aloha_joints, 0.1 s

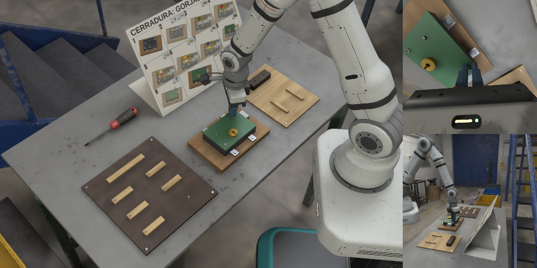R joints 33 32 126 0 22 131, 406 -229 56, -1 0 -100, 27 -96 0, 8. Torso joints 589. Base. Camera 415 720 1124, 6 -62 -78, -100 -9 0
[0.584, 0.559, 2.203, -0.005, 0.386, 2.290, 0.07, 0.589, 0.000, 0.000, 0.000]

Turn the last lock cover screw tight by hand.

[0.585, 0.558, 2.206, -0.017, 0.381, 2.786, 0.00, 0.589, 0.000, 0.000, 0.000]
